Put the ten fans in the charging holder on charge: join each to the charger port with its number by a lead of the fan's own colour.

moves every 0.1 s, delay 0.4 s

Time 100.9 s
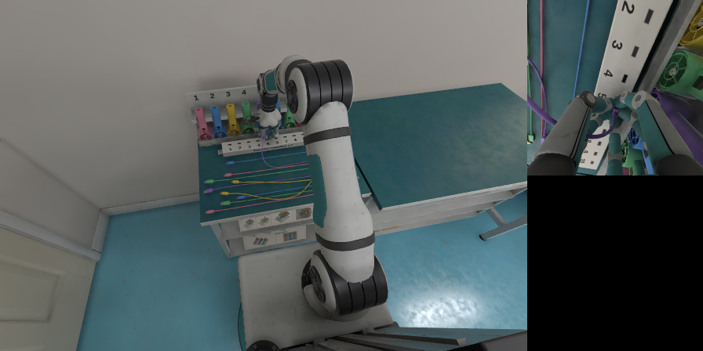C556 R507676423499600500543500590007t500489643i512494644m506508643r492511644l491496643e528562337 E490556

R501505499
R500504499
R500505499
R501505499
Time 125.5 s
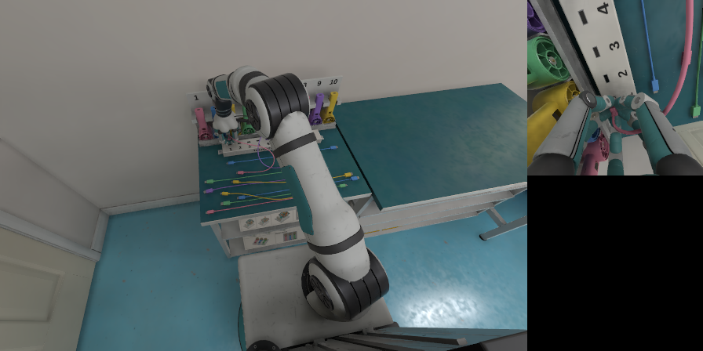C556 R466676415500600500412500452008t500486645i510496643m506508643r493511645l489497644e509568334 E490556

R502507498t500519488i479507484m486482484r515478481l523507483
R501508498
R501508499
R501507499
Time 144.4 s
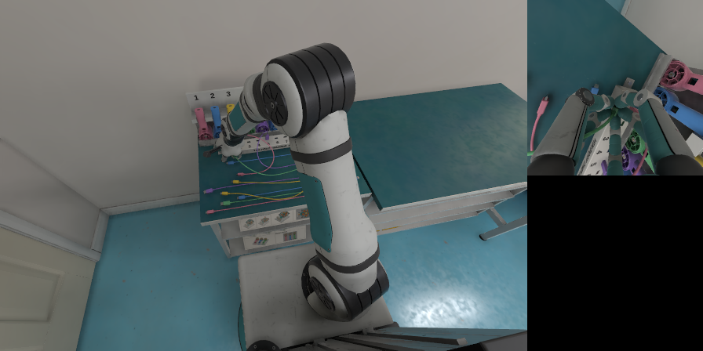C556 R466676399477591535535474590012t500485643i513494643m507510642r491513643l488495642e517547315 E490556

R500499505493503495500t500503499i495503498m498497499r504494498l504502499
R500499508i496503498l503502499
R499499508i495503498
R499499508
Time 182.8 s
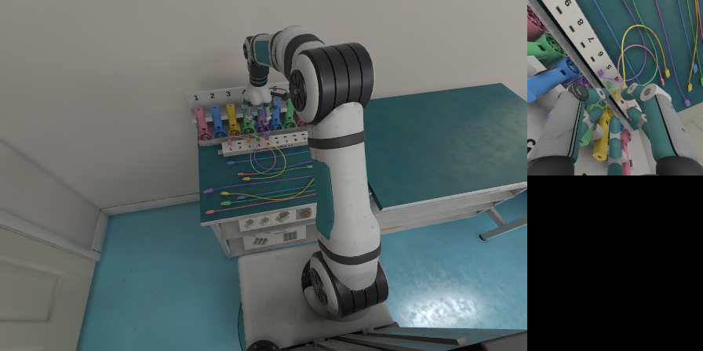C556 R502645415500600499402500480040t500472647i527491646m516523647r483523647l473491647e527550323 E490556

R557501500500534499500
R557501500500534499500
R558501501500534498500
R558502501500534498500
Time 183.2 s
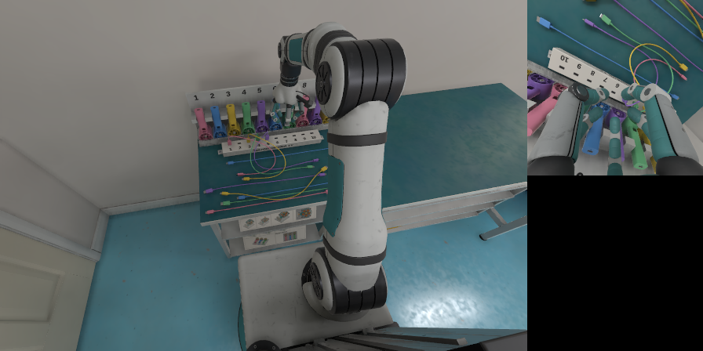C556 R527646416500600497405501531040t500472647i527491646m516523647r483523647l473491647e536548322 E490556

R556505500501534499500
R555510500502532499500
R550521499501528499500
R542532499501522499500
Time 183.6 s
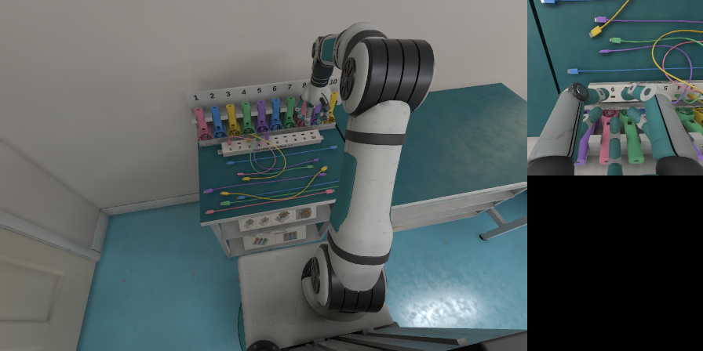C556 R552647416500600497434502575040t500472647i527491646m516523647r483523647l473491647e545547323 E490556

R527544500501513499500
R514550500
R506542499
R503528498501500500500
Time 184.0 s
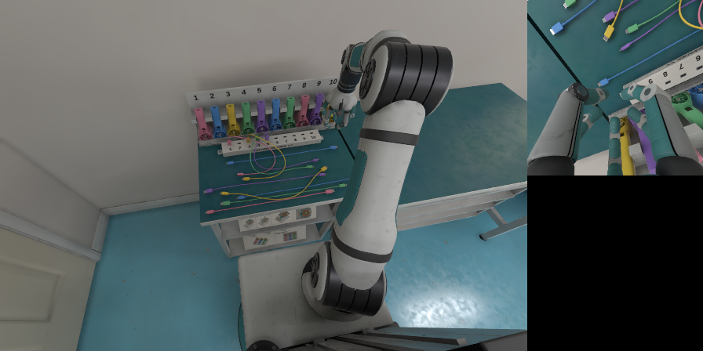C556 R575654417499600499474501597040t500472647i527491646m516523647r483523647l473491647e554550325 E490556

R502513498
hold
hold
hold
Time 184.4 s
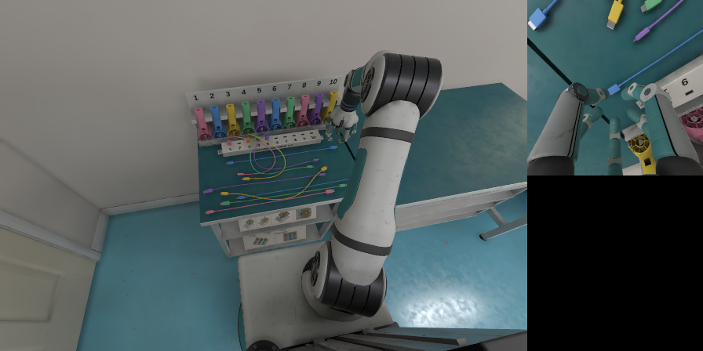C556 R581673417500600499481501598040t500472647i527491646m516523647r483523647l473491647e559557332 E490556

hold
hold
hold
R499499499
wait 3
R501509499
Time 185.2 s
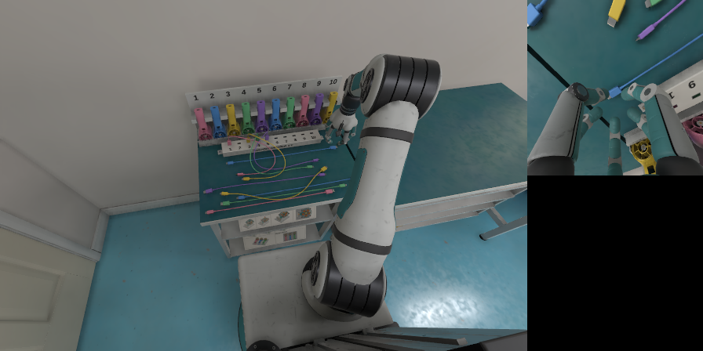C556 R581675417500600500482500598040t500472647i527491646m516523647r483523647l473491647e560559333 E490556

R501519499500501500500
R501523499
R501521499
R501516499
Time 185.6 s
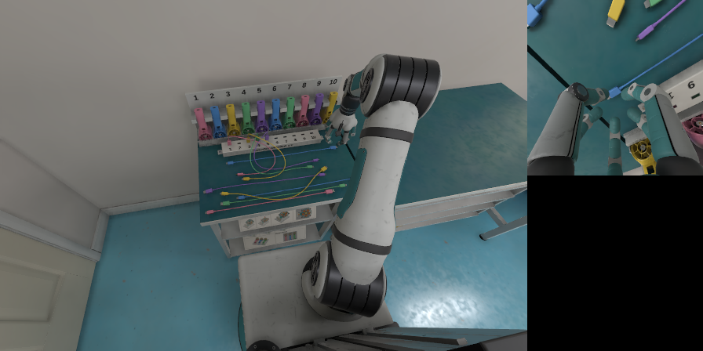C556 R581676417500600500482500598040t500472647i527491646m516523647r483523647l473491647e559559333 E490556

R500510499t500502500i499500500m499498500r501499500l502501500
R500505499t500505500i496501500m497496500r503496500l505502500
R499503498t500505500m497496500
Rt500505500i495502500m497496500r503496500l505502500
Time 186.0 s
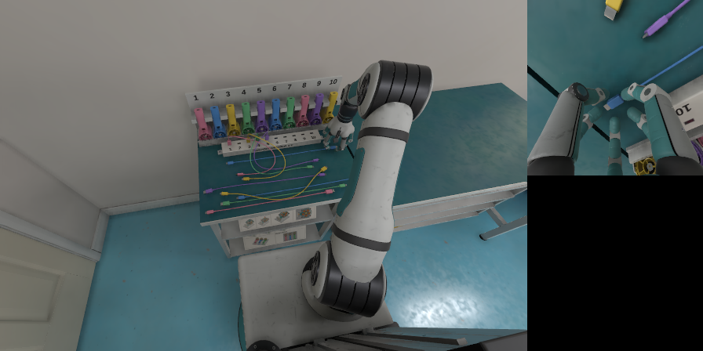C556 R581686416500600500483500598040t500472647i527491646m516523647r483523647l473491647e561563336 E490556

R499504499t500505500i500500499m497495500r503496500l501500500
Rt500505500i501499500m497495500r503496500
Rt500505500m497496500r503496500
Rt500505500m497496500r503496500
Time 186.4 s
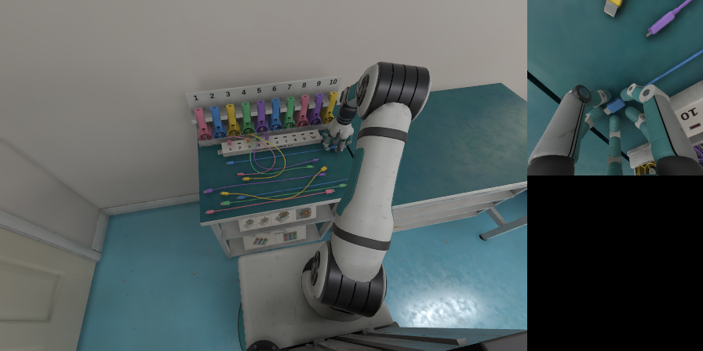C556 R582687417500600500483500598032t500476647i526492647m514520647r485520647l474492647e561564337 E490556

Rt500505500m497496500r503496500
Rt500505500m497495500r504496500
Rt500501499i499501499m499498499r501499499l502502499
Rt500506496i492503497m495493495r506493495l509504496
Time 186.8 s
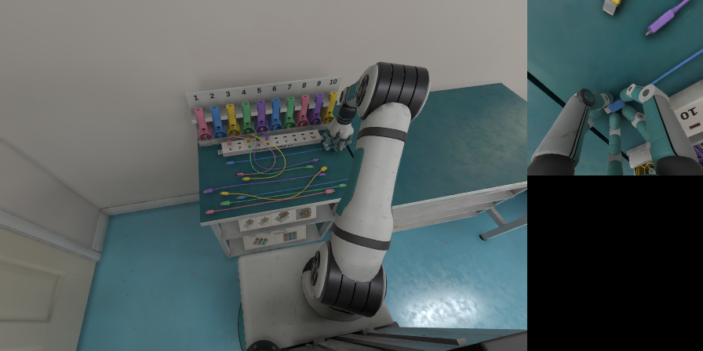C556 R582687417500600500483500598021t500482647i525491647m511515647r489515647l475491647e561564337 E490556

Rt500512493i485505493m490487490r510487490l516506492
Rt500515491i481507490m488483487r512483487l520507489
Rr511484488
R499501498t500514492l516504492
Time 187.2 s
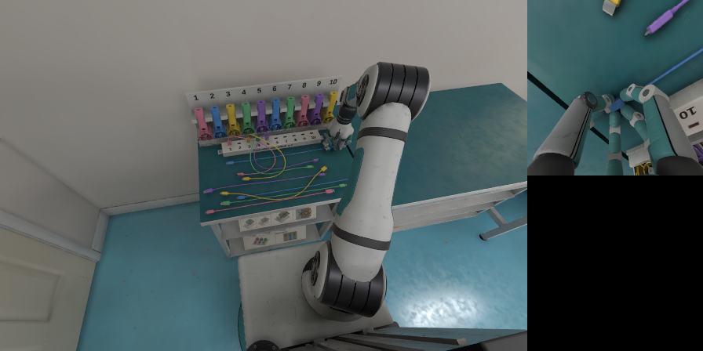C556 R582687417500600500483500598017t500484647i525492646m510514647r490513647l475492647e561564337 E490556

R499496498m490484489
R499487498
R497477497501497500500
R484476493503482499500
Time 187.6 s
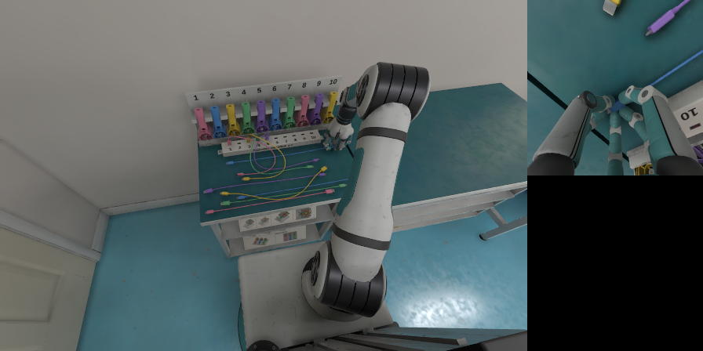C556 R582687417500600500483500598013t500486646i522493645m508513646r492512646l479495644e561564337 E490556

R470481489504467498500
R464486488505461497500
R464490488506460497500
R465493488506460497500
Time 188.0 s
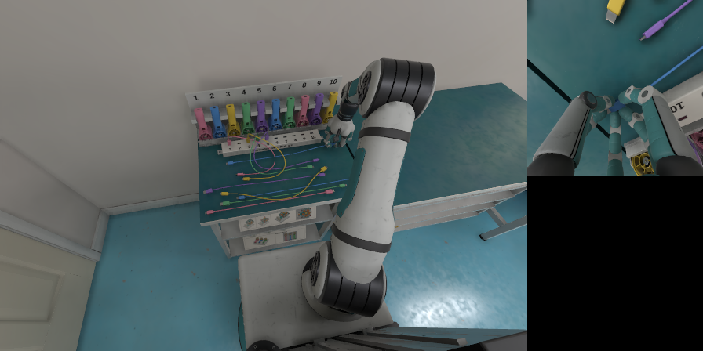C556 R580681416500600501477499597013t500486646i521493645m507513645r492512646l479494645e560561335 E490556

R465494488507460496500
R466494490507460495500
R470495495506461494500
R485501512505468495500
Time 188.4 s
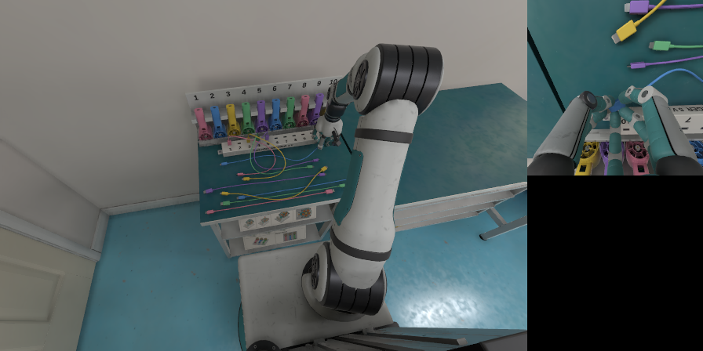C556 R565675411502599510426494567013t500486646i521493645m507513645r492512646l479494645e553551327 E490556

R500506527504478497500
R508508529503488499500
R510506521
R508502510
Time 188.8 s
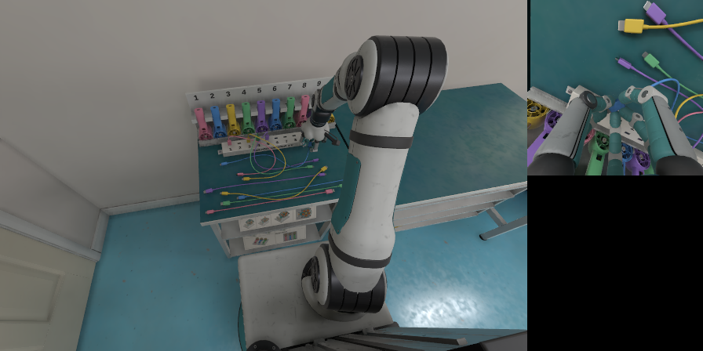C556 R551673410501598521401498514013t500486646i521493645m507513645r492512646l479494645e547545320 E490556

hold
hold
hold
R500499500
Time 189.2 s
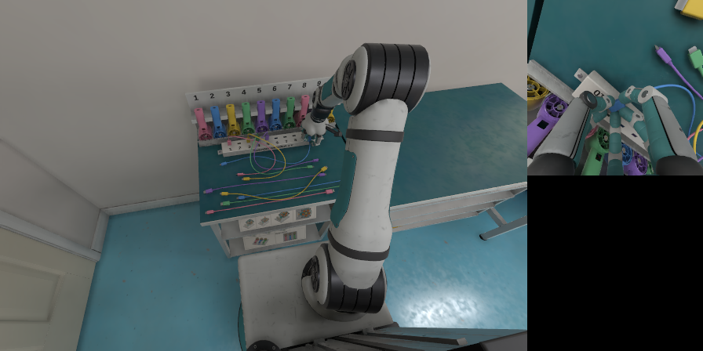C556 R554677420499597524400500499013t500486646i521493645m507513645r492512646l479494645e548551326 E490556

hold
hold
hold
R500502502500500499500
R500505504
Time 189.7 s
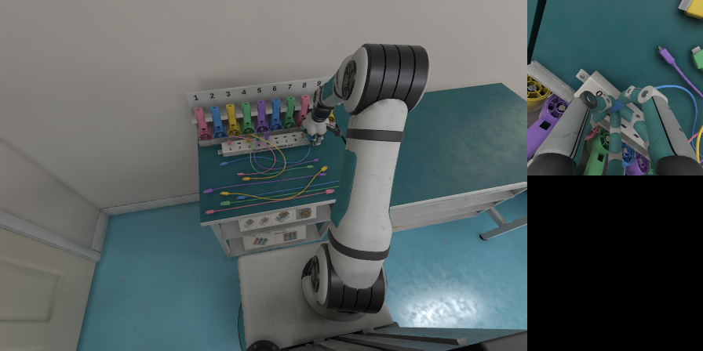C556 R554677421499597524400500499013t500486646i521493645m507513645r492512646l479494645e548551327 E490556

R500506503
R501504501t500513493i484505492
Rt500507495i489503495m495490493r506491493l511502495
Rt500494499i499500499m504502499r497503498l500499499
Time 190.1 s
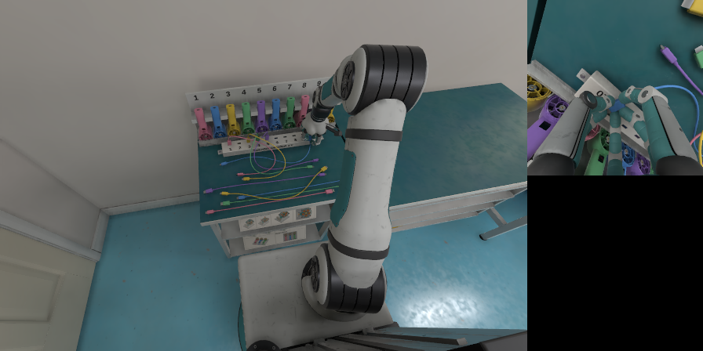C556 R554678422500597524400500499013t500486646i521493645m507513645r492512646l479494645e548552328 E490556

Rt500488500i506498502m510511501r491512501l493497502
Rt500485501i507498502m511512502r490513502l492497502
R500499499i508498502m509511502r492511502l492497502
Rt500495501i504499501r496505501l496499501
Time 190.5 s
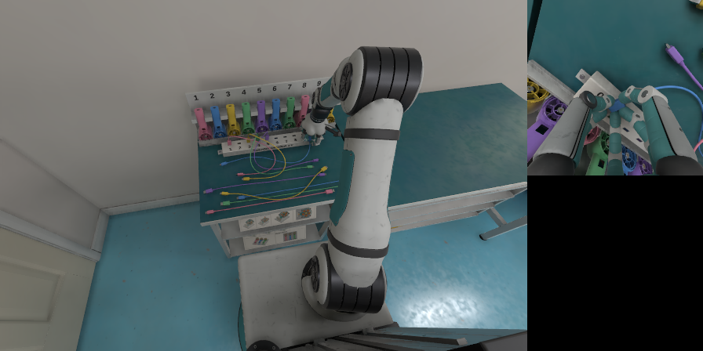C556 R554679423500597524400500499013t500485646i522493645m507513645r492512645l479494645e548553329 E490556

Rt500499500i501500500r499501500l499500500
hold
Rm500499500
R501499499m499499500
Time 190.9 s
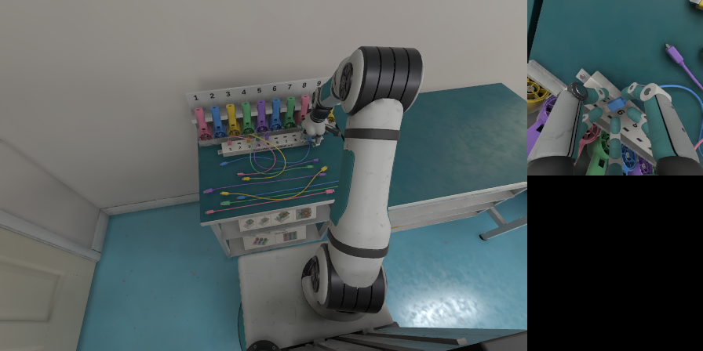C556 R554679423500597524400500499042t500470647i529491647m517523646r483524646l471491647e548553329 E490556

hold
Rm499499500
R500498499
R500496499
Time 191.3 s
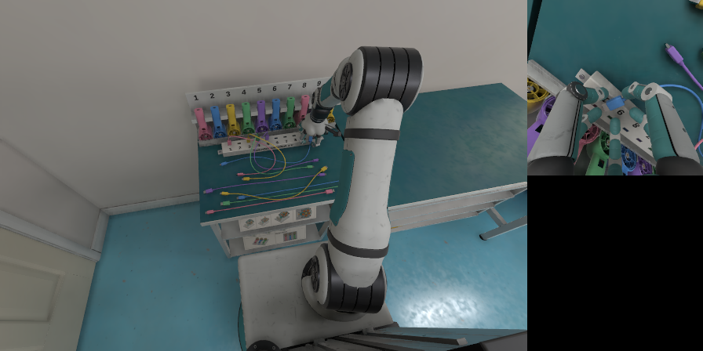C556 R554679422500597524400500499045t500470647i529491647m519525647r482525646l471491647e548553329 E490556

R500491499
R501485498
R501479494
R502477491
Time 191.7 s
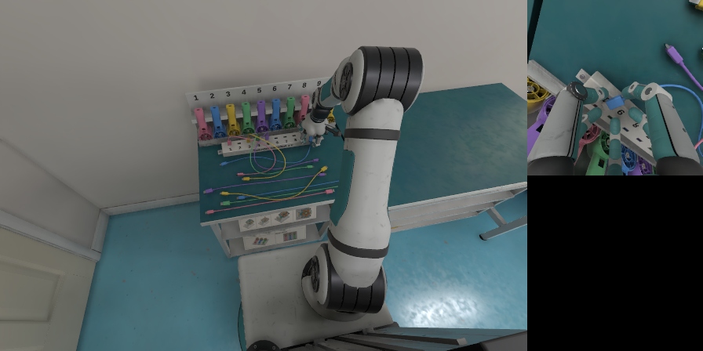C556 R554679422500597524400500499044t500470647i529491647m518524647r482525646l471491647e548553329 E490556

R502484494
R501494497
R500499499
hold
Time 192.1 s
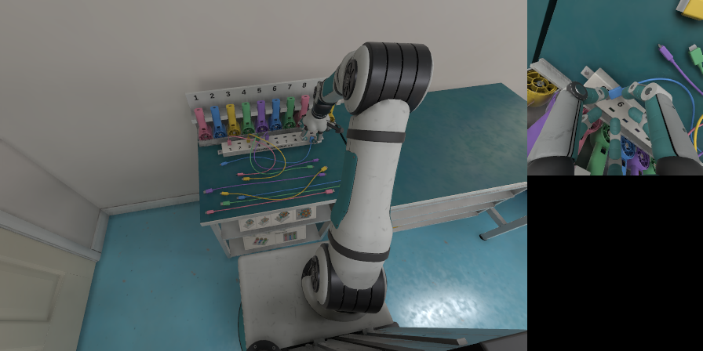C556 R554673421500597524400500499044t500470647i529491647m518524647r482525646l471491647e548550325 E490556

hold
hold
hold
R501500499500501500500i499500500
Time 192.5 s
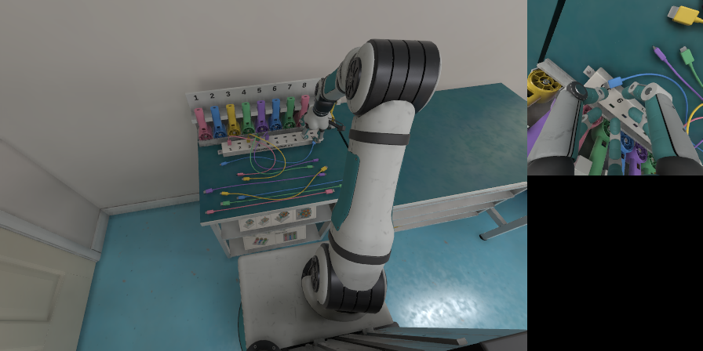C556 R555669420500597524400500499044t500470647i529491647m518524647r482525646l471491647e548548323 E490556

R501501498500508502500t500504500i496501500m498497500r502497500l504501500
R501503498500516505500t500507500i493502500m496494500r504494500l507502500
R502505497500525508500t500510500i490503500m494492500r506492500l510503500
R502507496500532509500t500511500i489504500m493491500r507491500l511504500
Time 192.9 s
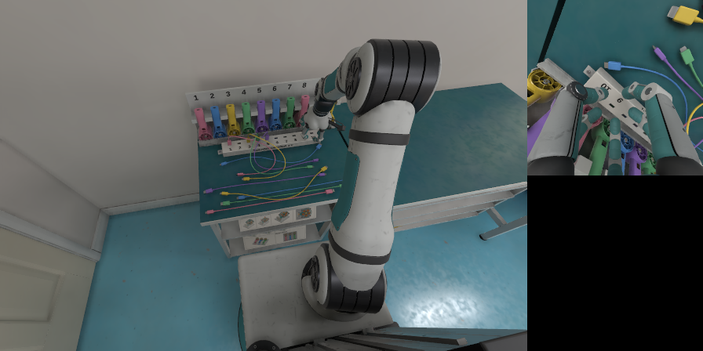C556 R555669420500597524400500499044t500470647i529491647m518524647r482525646l471491647e548548323 E490556

R502507495500535510500t500511500i488504500m493490500r507491500l512504500
R502507495499535510500t500506500i494502500m495493500r506491500l506502500
R503507496499535510500t500505500i494502499r503495500l506502499
R502507496499535510500t500502499i495502498m497497498r502497498l505501498
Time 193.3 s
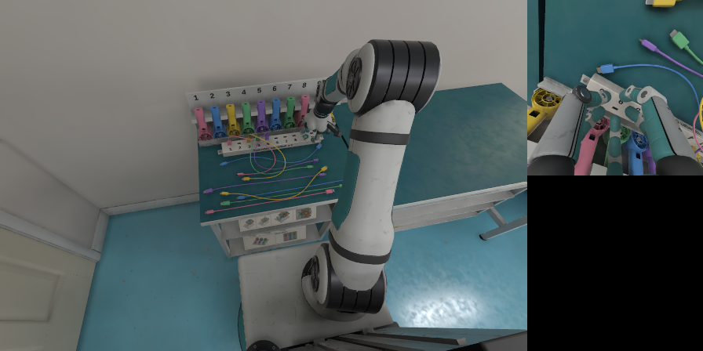C556 R555671419499597524404492528029t500478647i521493647m514518647r486519647l478493647e548548323 E490556

R502506495499535510500t500509496i487504493m493490493r507491493l513504493
R502506495499534509500t500501499i499500499m499499499r501499499l501500499
R501505497499527507500t500502499i496501498m498497498r503496498l503501498
R501505498499518505500t500502499
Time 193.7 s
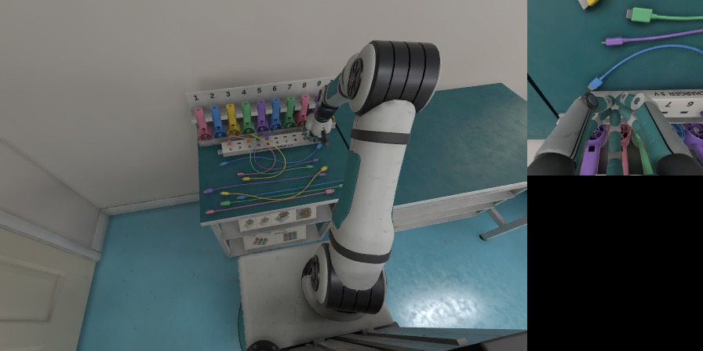C556 R556675418497597524435480573010t500487647i513496647m508511647r492510647l487496647e549549324 E490556

R501513498500509503500
R501521499500503501500r502497498
R500520499
R500512499
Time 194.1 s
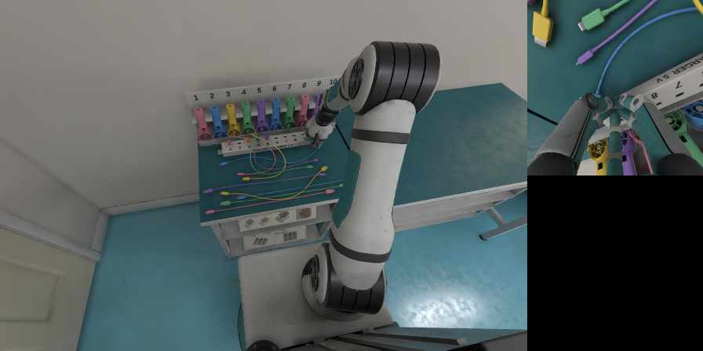C556 R556678416496597524476476594006t500488646i511497646m507509646r494509646l489496646e550549325 E490556

R501505498m498498499
R503505497
R505504495
R507501493
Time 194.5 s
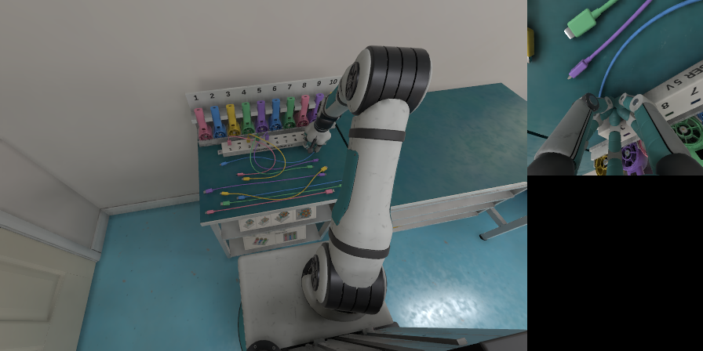C556 R556685416495597524482476595005t500488646i510496646m506508645r494508645l489496646e550553329 E490556

R509499490
R509499489
R508499490
R507500491t500504498i493502496m496495497r504495497l506502497
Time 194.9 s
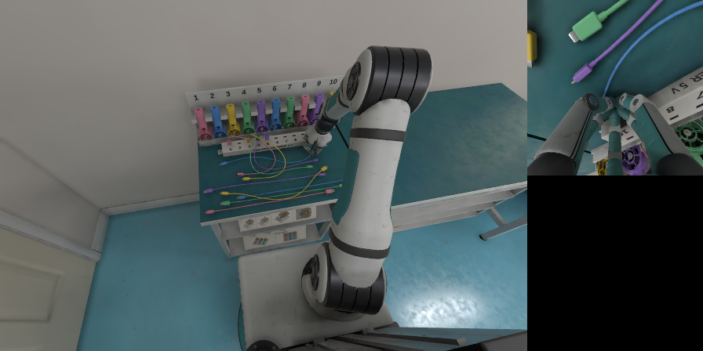C556 R558686415495597524482475595005t500489646i510497646m506509646r494508646l489496646e551553329 E490556

R506500493t500509495i487504492m492489492r508489493l513504493
R504499495t500511493i483505488m490486489r510486489l516505489
R502496498t500509495i485505491m491488491r509488491l514505491
R500493500i487505492r508489492l513505492
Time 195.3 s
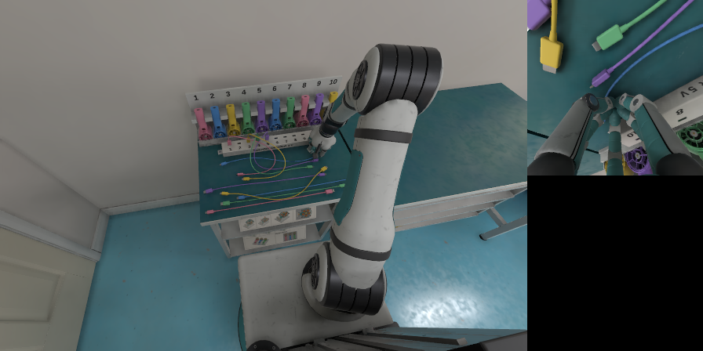C556 R561686410496597524482476595005t500489646i510497646m506509646r494509646l489496646e552551327 E490556

R499489501t500502497i494502495m496495495r504495495l506502495
R499485500t500490500i508498499m505506500r495507500l492498500
R500480499t500482502i517495501m510514501r490515501l483495501
R500479499t500486502i517495502m510514502r490515502l484495502
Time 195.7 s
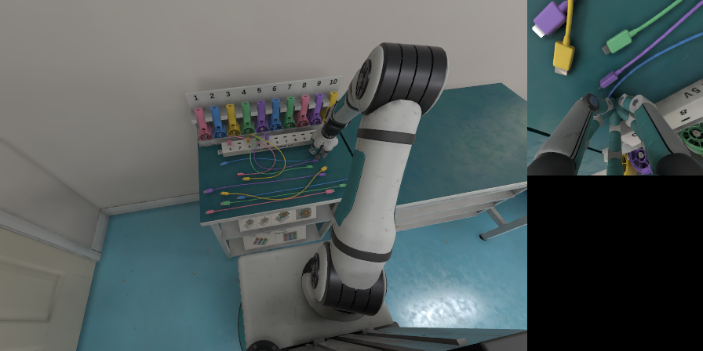C556 R562686409496597524482476595002t500490645i509497645m506508645r495507645l491497645e553550326 E490556

R500486499t500490501i512496502
Rr496505501
hold
Rl499500500
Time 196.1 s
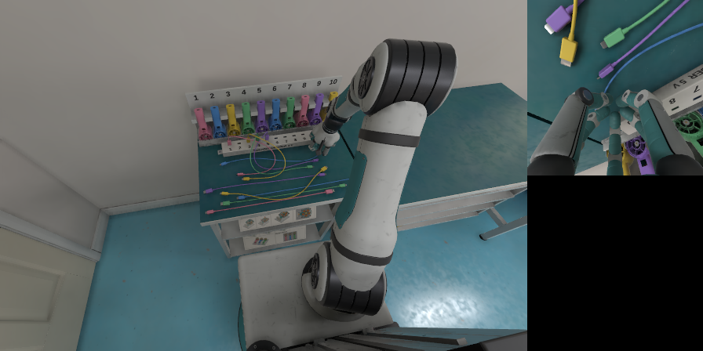C556 R562679409496597524482476595024t500478646i519494645m511515645r489516645l481494645e552548322 E490556

R501499500500498500500
R504499501498490498500
R507498502496481495500
R509498504494470494500
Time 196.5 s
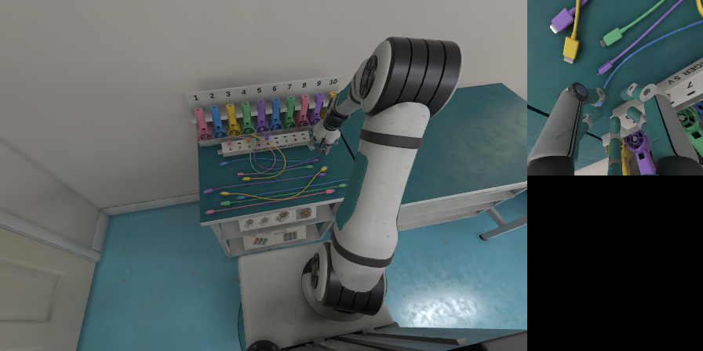C556 R562677409496597524482476595040t500472647i527491647m517523647r483523647l474491647e552546320 E490556

R511497505492462493500
R512497505491460493500
R512497505491461494500
R510498504493468496500
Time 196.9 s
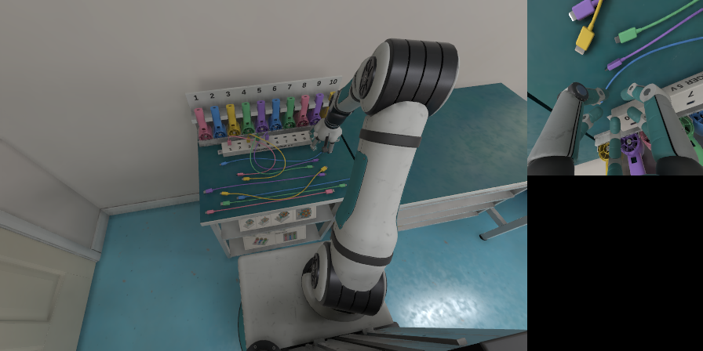C556 R564676410496598519461481590041t500471647i527491647m517523647r483523647l473491647e553548322 E490556

R507498502495478497500
R503498501498489498500
hold
R500499499500500500500
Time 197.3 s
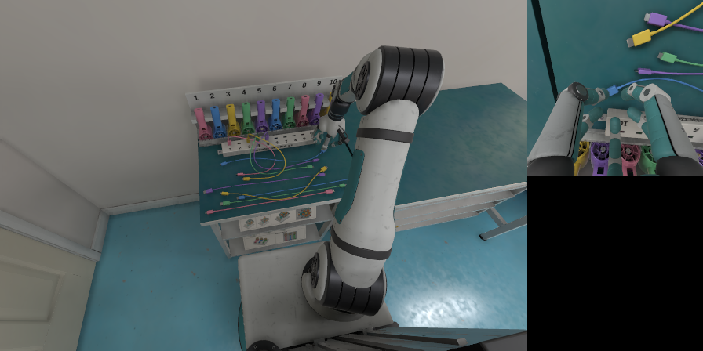C556 R569676412498600503416497554041t500471647i527491647m517523647r483523647l473491647e554553328 E490556

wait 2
R500503499500508500500
R501508499500516500500
R501513500500522500500
R501516500500525500500
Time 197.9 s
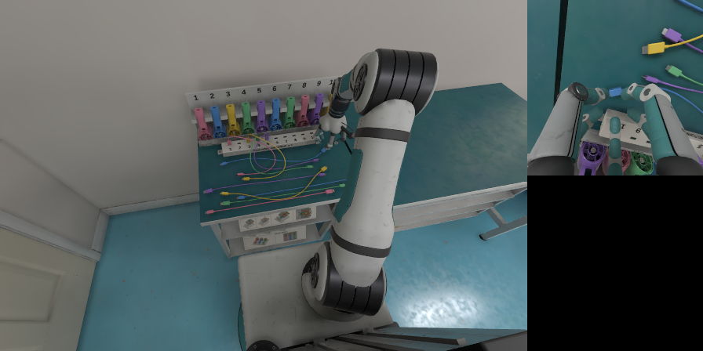C556 R570675413500600500409500541041t500471647i527491647m517523647r483523647l473491647e555555330 E490556

R501518500500518500500
R501517500500508500500
R500513499
R500514498t500502500i498501500m499498500r498501502l502501500
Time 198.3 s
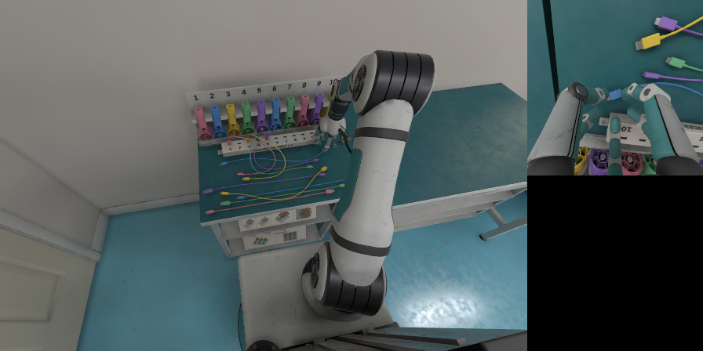C556 R570679413500600500419500559041t500471647i527491647m517523647r483523647l473491647e555556332 E490556

R500515497t500505500i495502500m497496500r499500502l505502500
R500515496m497496500
Rt500505500i495502500m497496500r498500503l505502500
Rt500505500i495501500m497496500r498500503l505502500
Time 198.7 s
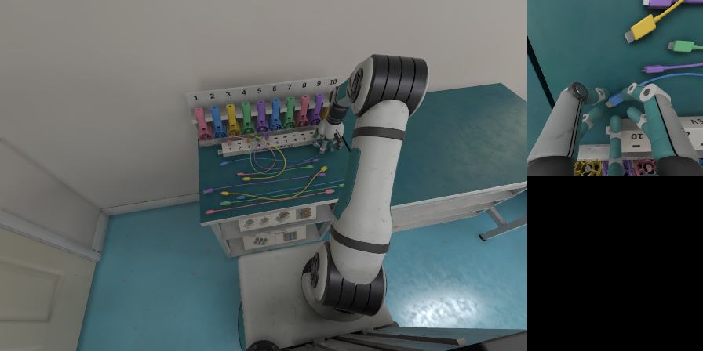C556 R571684414500600502431499572037t500471647i527491647m517523647r487520644l473491647e556559334 E490556

R500515495t500505500i495501500m497496500r499500502l505502500
Rt500505500i495502500m496495500r499499502l505501500
Rt500505500i498500502m496495500r501500502l506501500
Rt500505500m496495500r501499502l502500499
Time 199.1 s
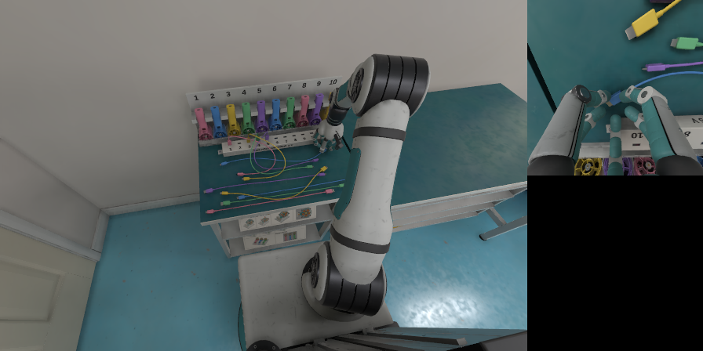C556 R571684415500600505431497572029t500477647i522493647m514519647r488518644l478493647e556558334 E490556

Rt500505500i501499503m496495499r502498501
Rt500505500m496495499r503497500
Rt500500499i502499504m500499499r503496500
Rt500499499r503496500
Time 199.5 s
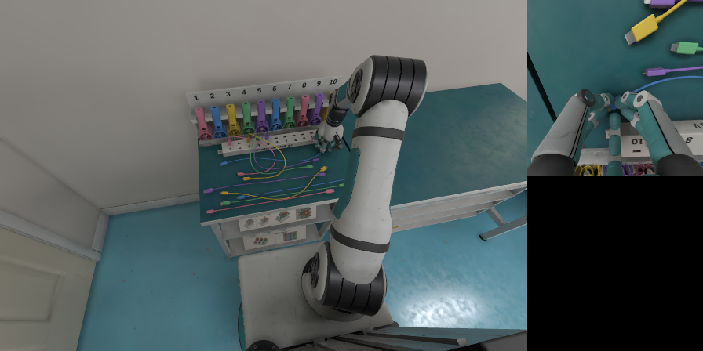C556 R571686414500600501431499572019t500483647i512497643m510514647r489515646l481494648e556560335 E490556

Ri502499504r500499500
Ri502499504r500500499
R501506499i502500504
R501502498i502500504
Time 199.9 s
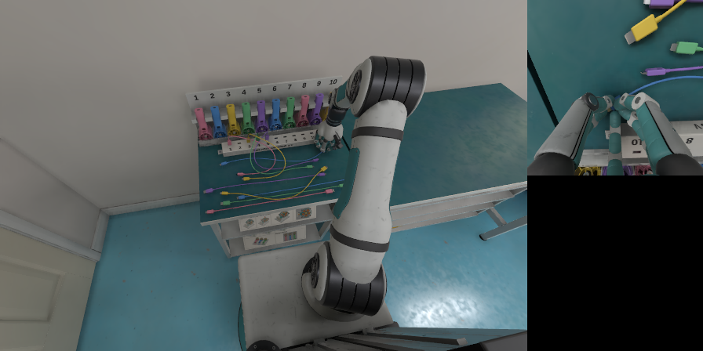C556 R571686414500600500431500572012t500486647i509497643m508512648r491512647l480494647e556560336 E490556

R502496498i502500504
R505488495i501500503
R510479485i498500504
R515474475500499500500t500502499i495502501m497496498r502497499l504501498
R518477469500498501500t500508496i490503492m493490493r506491494l512504494
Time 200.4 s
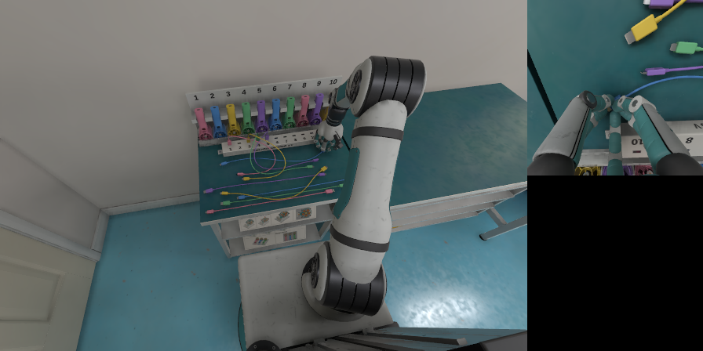C556 R571686413500600500431500572014t500485646i506498643m508512647r491512647l480494647e556560335 E490556

R518481467500496501500t500503500i497501500m498497500r501498500l503501500
R511484467500490500500t500503501m498496501r502498502l501501502
R502487469500482499500t500503501r501499502l500501502
R486493480500472499500t500506499m496493499r503497500l504501500
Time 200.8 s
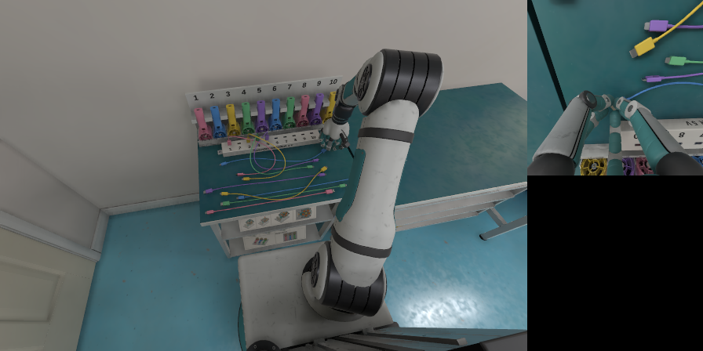C556 R575678407500600500430500572013t500485646i506498649m508512647r492511646l482494647e557553328 E490556

R471499493500464500500t500507499m495492500r505494501l505502500
R463504503502464499500t500508499l505502500
R462506509506469499500t500508498l506502499
R463506514510478499500i498501499l508503501
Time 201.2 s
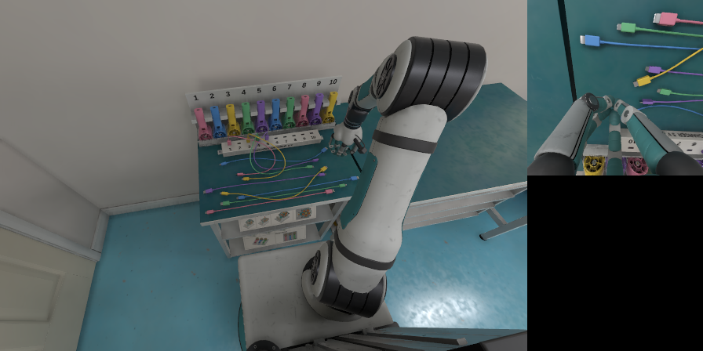C556 R579671393500600500420500560009t500487648i505498650m507511649r493509647l486495647e557545317 E490556

R467506520512487499500t500507496i495502498m493489495r505493496l509503499
R472506527512494500500t500509495i492503496m491487493r507490495l508503494
R478506532511497501500
R487505536507499501500i493503496r507490495
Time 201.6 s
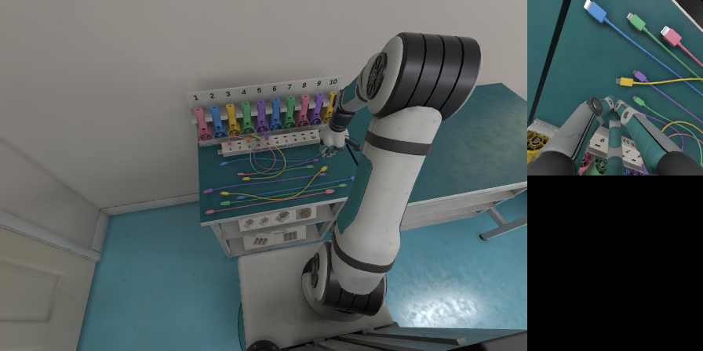C556 R565673394501600505401500512006t500489650i506499650m507511652r494508651l489496648e551543315 E490556

R493503537t500508496
R497502530t500507496m491487494l507503496
R499501520i494504497
R500499509501500500500m490487493r508491495
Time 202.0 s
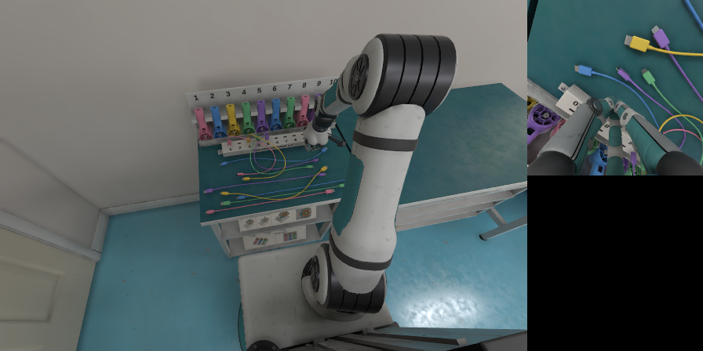C556 R552675406500598521400500499005t500490649i505500650m507510652r495507651l490497649e547544318 E490556

Rt500507496l506503496
R500499499t500506496
Ri495504497m490487493
Rm489488493
